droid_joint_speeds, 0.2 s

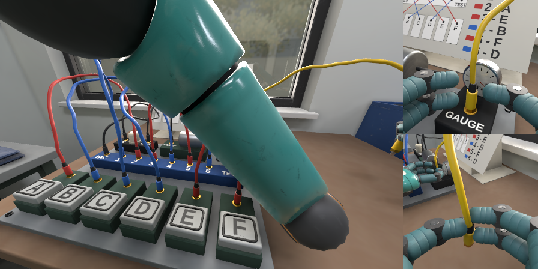R joints -2 53 21 103 -67 59 -153, 440 -379 145, 64 70 -32, 75 -66 5, 1, tips 0 -11 129, 12 6 130, -12 9 130. L joints 99 -10 -126 66 -152 96 52, 550 -92 75, 98 19 -6, 19 -98 3, 22, tips 0 20 129, 12 -19 130, -12 -19 131. Torso joints 481. Base. Head 0 23. Camera 201 0 251, 92 0 -39, 0 -100 0

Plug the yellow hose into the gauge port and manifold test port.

[0.01, 0.00, -0.01, 0.00, 0.00, 0.00, 0.00, 1.00, 0.000, 0.000, 0.000, 0.000, 0.000, 0.000, 0.000, 0.000, 0.000, 0.28, 0.08, 0.23, 0.60, 0.13, 0.40, 0.10, 0.82, 0.000, 0.000, 0.000, 0.000, 0.000, 0.000, 0.000, 0.000, 0.000, 0.000, 0.000, 0.000, 0.00, 0.00, 0.00]
